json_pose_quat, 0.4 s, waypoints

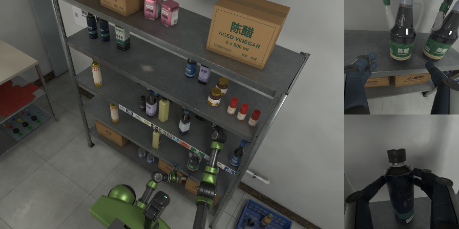R 968 50 1109, 100 -5 0, -5 -100 0, 53, tips 0 -40 145, 12 31 146, -12 30 146. L 644 136 688, 92 -18 -35, -19 -98 1, 105, tips 0 61 146, 12 -61 147, -12 -61 147. Base. Camera -338 -241 2442, 59 32 -74, 55 -83 8
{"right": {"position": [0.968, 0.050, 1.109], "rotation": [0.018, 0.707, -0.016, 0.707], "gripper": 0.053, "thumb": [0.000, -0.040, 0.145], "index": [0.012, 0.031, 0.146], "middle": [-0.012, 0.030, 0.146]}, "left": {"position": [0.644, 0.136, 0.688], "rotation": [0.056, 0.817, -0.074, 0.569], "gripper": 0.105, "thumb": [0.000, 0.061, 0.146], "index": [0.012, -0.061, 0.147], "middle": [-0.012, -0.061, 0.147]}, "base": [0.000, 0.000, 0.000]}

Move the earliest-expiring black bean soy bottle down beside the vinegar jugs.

{"right": {"position": [0.966, 0.050, 1.112], "rotation": [0.017, 0.706, -0.016, 0.708], "gripper": 0.039, "thumb": [0.000, -0.011, 0.138], "index": [0.012, 0.007, 0.140], "middle": [-0.012, 0.007, 0.140]}, "left": {"position": [0.643, 0.136, 0.688], "rotation": [0.056, 0.817, -0.075, 0.569]}}
